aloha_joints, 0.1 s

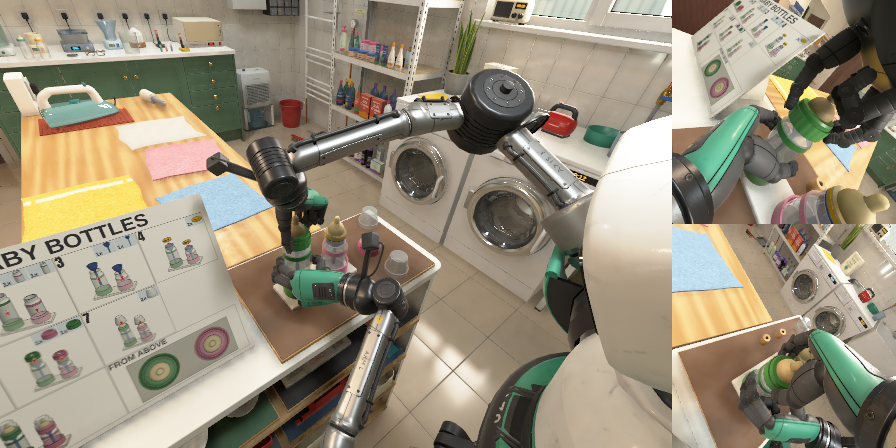R joints 127 18 -114 89 92 -102 133, 532 -99 1027, 1 2 -100, 33 -94 -2, 50, tips 10 13 124, 25 77 125, 6 79 125, -10 43 56, -22 42 51. L joints 42 1 -67 101 -39 -92 147, 531 -102 955, 82 -46 -34, -49 -87 0, 47, tips 14 -17 124, 24 -78 126, 7 -80 126, -10 -43 56, -22 -42 51. Torso joints 231. Base. Camera 198 234 1420, 46 -64 -61, -78 -62 6
[0.742, 0.026, -1.170, 1.766, -0.686, -1.604, 2.561, 0.49, 0.014, -0.017, 0.124, 0.024, -0.078, 0.126, 0.007, -0.080, 0.126, -0.010, -0.043, 0.056, -0.022, -0.042, 0.051, 2.220, 0.306, -1.988, 1.545, 1.605, -1.783, 2.324, 0.52, 0.010, 0.013, 0.124, 0.025, 0.077, 0.125, 0.006, 0.079, 0.125, -0.010, 0.043, 0.056, -0.022, 0.042, 0.051, 0.231, 0.000, 0.000, 0.000]

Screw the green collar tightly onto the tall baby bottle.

[0.739, 0.023, -1.174, 1.770, -0.696, -1.622, 2.561, 0.32, 0.017, -0.036, 0.121, 0.023, -0.067, 0.124, 0.005, -0.067, 0.120, -0.011, -0.042, 0.056, -0.021, -0.042, 0.052, 2.205, 0.201, -2.040, 1.357, 1.765, -1.884, 2.531, 0.35, 0.025, 0.039, 0.120, 0.022, 0.069, 0.124, 0.006, 0.068, 0.123, -0.010, 0.044, 0.055, -0.022, 0.042, 0.050, 0.231, 0.000, 0.000, 0.000]
